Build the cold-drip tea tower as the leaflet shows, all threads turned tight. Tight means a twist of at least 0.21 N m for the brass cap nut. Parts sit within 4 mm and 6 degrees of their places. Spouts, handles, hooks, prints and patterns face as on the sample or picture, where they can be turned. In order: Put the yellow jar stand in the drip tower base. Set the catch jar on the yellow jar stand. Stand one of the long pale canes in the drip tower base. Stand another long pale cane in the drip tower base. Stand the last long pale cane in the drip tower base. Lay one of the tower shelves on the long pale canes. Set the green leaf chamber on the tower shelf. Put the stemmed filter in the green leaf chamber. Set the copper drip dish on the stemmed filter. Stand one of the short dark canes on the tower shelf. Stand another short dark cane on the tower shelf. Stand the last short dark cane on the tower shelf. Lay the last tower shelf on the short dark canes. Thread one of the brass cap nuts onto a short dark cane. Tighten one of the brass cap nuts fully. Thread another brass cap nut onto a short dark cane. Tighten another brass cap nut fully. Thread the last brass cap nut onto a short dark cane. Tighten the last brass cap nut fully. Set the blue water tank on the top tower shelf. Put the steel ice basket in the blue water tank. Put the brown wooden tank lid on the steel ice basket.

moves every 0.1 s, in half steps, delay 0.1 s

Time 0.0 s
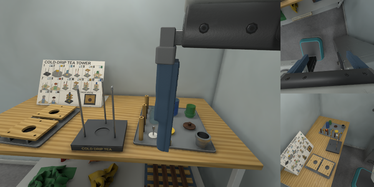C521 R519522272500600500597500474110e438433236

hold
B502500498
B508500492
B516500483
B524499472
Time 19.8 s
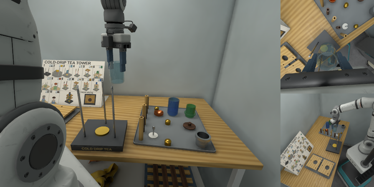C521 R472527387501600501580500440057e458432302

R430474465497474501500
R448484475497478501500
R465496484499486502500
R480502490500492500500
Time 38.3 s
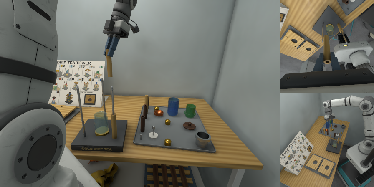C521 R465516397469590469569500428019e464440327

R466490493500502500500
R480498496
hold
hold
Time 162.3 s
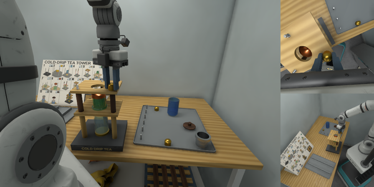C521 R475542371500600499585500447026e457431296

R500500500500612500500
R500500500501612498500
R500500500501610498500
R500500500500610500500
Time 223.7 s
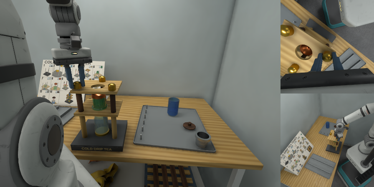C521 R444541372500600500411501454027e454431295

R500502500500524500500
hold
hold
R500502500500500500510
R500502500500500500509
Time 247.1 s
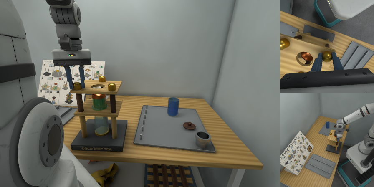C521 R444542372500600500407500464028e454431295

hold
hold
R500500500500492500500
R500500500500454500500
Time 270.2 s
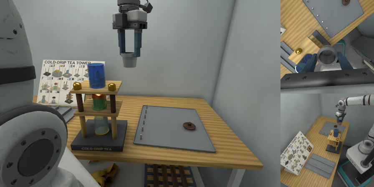C521 R488513377501600500576499435059e457431292

R404474513499494502500
R414484511
R425494509502496501500
R445504508
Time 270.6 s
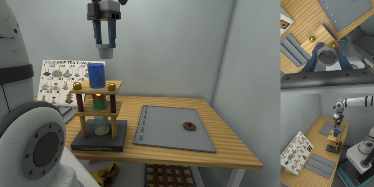C521 R467507379501600499579499438059e455431289

R468512504499498502500
R488514504499498502500
R497508501
hold
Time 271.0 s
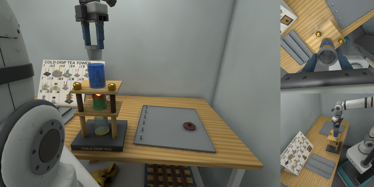C521 R459509381500600499580500440059e455431290

hold
hold
R500512500
R500524500
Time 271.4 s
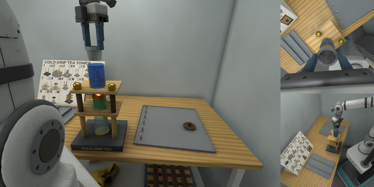C521 R459509381500600500580500440059e455431290

R500526500
R500526500
R500534500
R500540500
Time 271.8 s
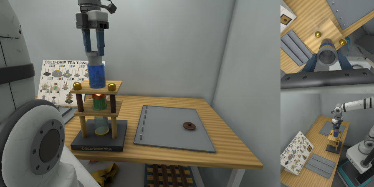C521 R459515380500600500580500440059e455431291

R500534500
R500522500
hold
R500502500
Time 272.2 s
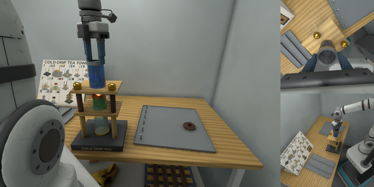C521 R459522381500600500580500440059e455431293

hold
hold
R500502500500500500513
hold
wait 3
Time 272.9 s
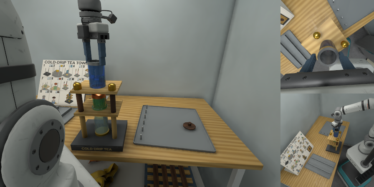C521 R459522381500600500580500440070e455431293

hold
R500492500
R502474501
R512464503
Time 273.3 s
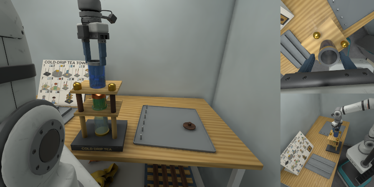C521 R459522381500600499580500440072e455431293

R531468504
R556484510500500500460
R582506516
R596526519500498500500
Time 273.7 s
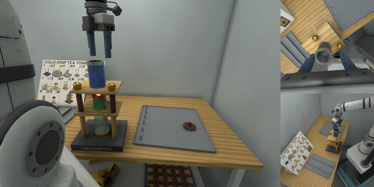C521 R466516382500600500580500440070e456431293

R598538520
R598544518501498498500
R598548518
R597552517499498497500
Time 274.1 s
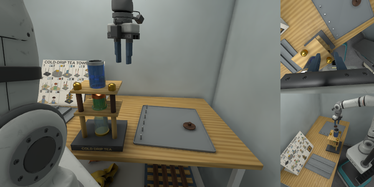C521 R489524386499600500581500441032e462433305

R594556518
R592558518501498498500
R590560517501496498500
R590562517
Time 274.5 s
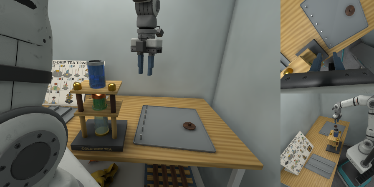C521 R507535389500600499582500442032e469436314

R588564518500498500500
R588564518
R587566515501498498500
R584568516
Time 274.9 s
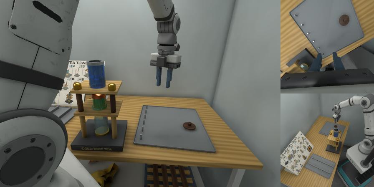C521 R529550393499600499583500444032e485445329

R580570515501498498500
R578574514
R576576514500498500500
R572578514500496500500
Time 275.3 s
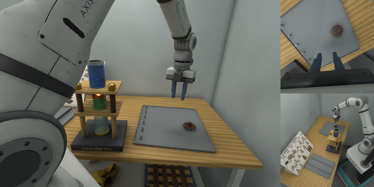C521 R545564395500600499583500445032e495453336

R566582513
R552578510501498498500
R538570507
R522556504
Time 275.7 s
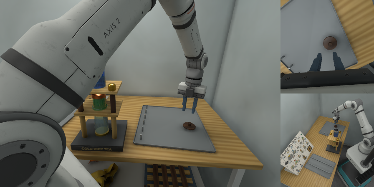C521 R559581398499600499585500447032e507467344

R510538502
R504522500
hold
hold
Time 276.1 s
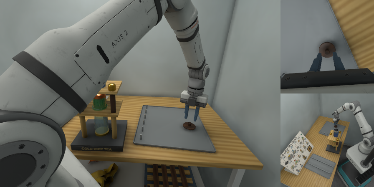C521 R562591398500600499585500447032e511473347

hold
hold
hold
R497516501502498501500
R497534501
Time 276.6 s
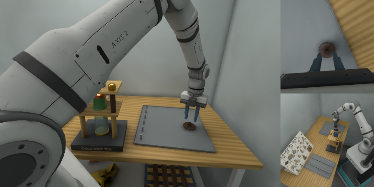C521 R562591398500600500585500447032e511473347

R500538500
R502530501
R500516500
hold
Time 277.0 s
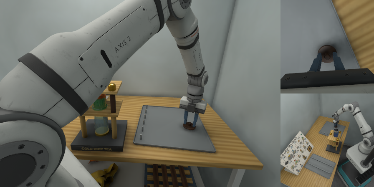C521 R562598398500600500585500447032e513477349

hold
hold
hold
R501500498500500500468
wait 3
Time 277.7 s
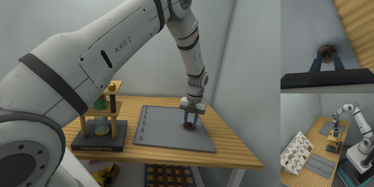C521 R562599398500600500585500447026e513477349

hold
hold
R498496499
R498482499
R497464501
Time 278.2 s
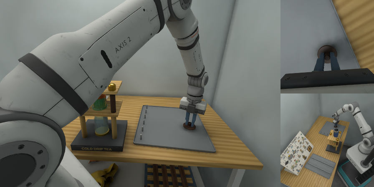C521 R562598398500600500585500447016e513476348

R494438500
R488418497
R476406495500498500500
R464404492
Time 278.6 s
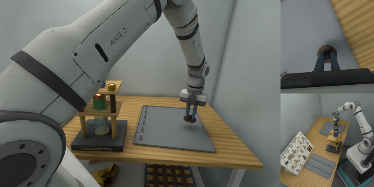C521 R561586398500600500585500447016e509470345

R454406492
R448410490
R442416488499498502500
R436420487
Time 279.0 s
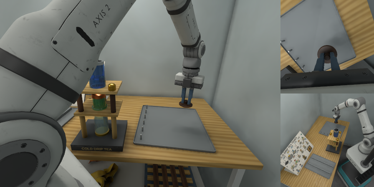C521 R551566397500600500586500448016e499456338

R430422487498498499500
R425424487498498499500
R424430486500498500500
R422434486
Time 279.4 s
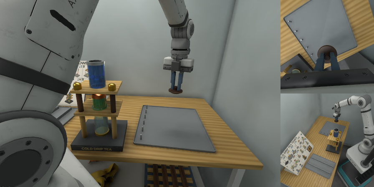C521 R536549394501600500586499450016e486445329

R420436485499498502500
R418438484
R416442484499498502500
R413444485
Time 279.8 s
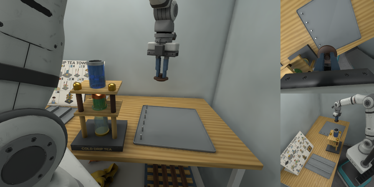C521 R519535391500600500587500451016e474438319

R412446484500498500500
R410448483500496500500
R408450482
R408454482
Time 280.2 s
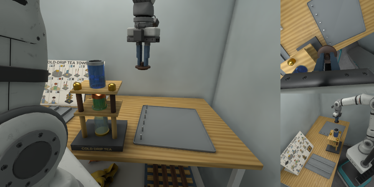C521 R497521387501600500588499453016e462432304

R407458484499498502500
R405462483
R405468483499498502500
R410474483
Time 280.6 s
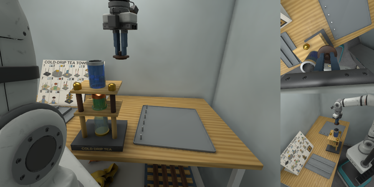C521 R479513384501600500589499454016e457431296

R422484486
R435496489
R457510494499498502500
R477516497
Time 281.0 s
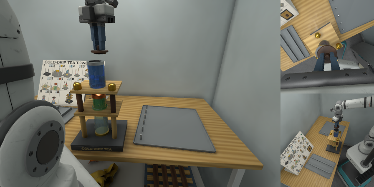C521 R462510381501600500589499454016e455431290

hold
hold
R500500500
hold
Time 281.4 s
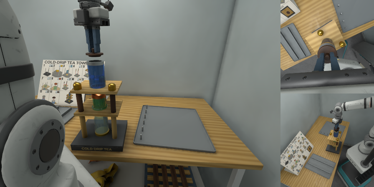C521 R459512381500600500589500455016e455431290

R500502500
R500512500
R500524500
R500526500
R499520502
